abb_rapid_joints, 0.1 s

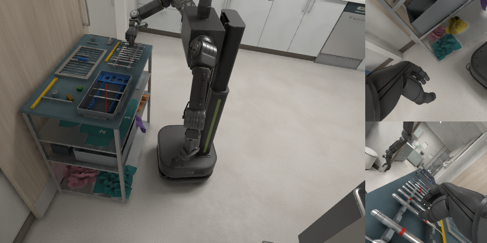R joints 54 84 -82 91 155 -58 -106, 407 -355 903, 10 36 -93, 24 90 37, 12, tips 13 27 104, 20 52 105, 5 52 106, -8 34 56, -17 33 50. L joints 21 56 -119 77 -48 -35 149, 141 380 535, -26 0 -97, -97 0 26, 30, tips 13 -18 105, 18 -61 105, 3 -60 105, -10 -61 102, -23 -62 92. Torso joints 740. Base. Camera 372 1216 1807, -17 -68 -72, -99 13 11
T_ROB_R: MoveAbsJ [53.7,84.5,-81.8,91.2,154.8,-57.7,-105.6], vmax, fine, tool0;
T_ROB_R: g_MoveTo 12.5;
T_ROB_R: Set_thumb [12.5,26.9,104.2];
T_ROB_R: Set_index [20.0,51.8,105.0];
T_ROB_R: Set_middle [5.3,52.1,105.8];
T_ROB_R: Set_ring [-8.1,33.8,55.8];
T_ROB_R: Set_little [-17.3,32.6,50.0];
T_ROB_L: MoveAbsJ [20.9,56.1,-118.9,77.0,-47.6,-34.7,149.3], vmax, fine, tool0;
T_ROB_L: g_MoveTo 30.0;
T_ROB_L: Set_thumb [12.6,-17.9,104.6];
T_ROB_L: Set_index [17.7,-60.8,105.1];
T_ROB_L: Set_middle [3.4,-60.3,105.3];
T_ROB_L: Set_ring [-10.4,-61.3,102.3];
T_ROB_L: Set_little [-23.2,-62.4,91.9];
Set_torso [739.8];
Set_base [0.0,0.0,0.0];

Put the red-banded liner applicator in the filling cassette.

T_ROB_R: MoveAbsJ [52.7,83.3,-82.2,89.8,155.2,-57.8,-107.4], vmax, fine, tool0;
T_ROB_R: g_MoveTo 12.2;
T_ROB_R: Set_thumb [12.6,26.8,104.2];
T_ROB_R: Set_index [20.0,51.9,105.0];
T_ROB_R: Set_middle [5.3,52.0,105.8];
T_ROB_R: Set_ring [-9.0,33.8,55.4];
T_ROB_R: Set_little [-17.0,32.6,49.9];
T_ROB_L: MoveAbsJ [21.0,56.1,-118.9,77.0,-47.5,-34.7,149.3], vmax, fine, tool0;
T_ROB_L: g_MoveTo 29.9;
T_ROB_L: Set_thumb [12.6,-17.6,104.1];
T_ROB_L: Set_index [17.6,-60.1,105.2];
T_ROB_L: Set_ring [-10.4,-61.2,102.3];
T_ROB_L: Set_little [-23.2,-62.3,91.9];
Set_base [0.1,0.2,0.0];
